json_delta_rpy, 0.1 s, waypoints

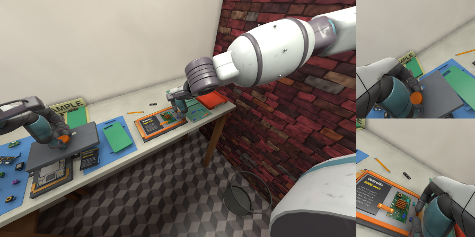R 608 -267 43, 0 0 -100, 99 -13 0, 4, tips 24 41 134, 26 75 136, 9 55 93. L 629 143 118, 2 -3 -100, -100 0 -2, 27, tips 21 -35 154, 34 -82 154, 8 -82 154. Base. Camera 248 -43 427, 60 -38 -70, -53 -85 0

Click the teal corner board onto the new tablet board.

{"right": {"position": {"x": -5.1, "y": -91.1, "z": -3.8}, "rotation": {"roll": 0.2, "pitch": 0.0, "yaw": 0.0}, "grip": 0.04, "thumb": {"thumb_x": 0.1, "thumb_y": -0.4, "thumb_z": 0.0}, "index": {"index_x": 0.0, "index_y": 0.0, "index_z": -0.1}, "middle": {"middle_x": 0.0, "middle_y": 0.0, "middle_z": -1.1}}, "left": {"position": {"x": 0.2, "y": -0.1, "z": 0.2}, "rotation": {"roll": 0.1, "pitch": 0.0, "yaw": 0.0}, "grip": 0.10, "thumb": {"thumb_x": 0.6, "thumb_y": -10.0, "thumb_z": -2.1}, "index": {"index_x": -1.0, "index_y": 5.6, "index_z": -0.8}, "middle": {"middle_x": 0.5, "middle_y": 4.3, "middle_z": -1.4}}, "base": {"forward": -0.4, "left": 0.0, "turn_left": 0.0}}
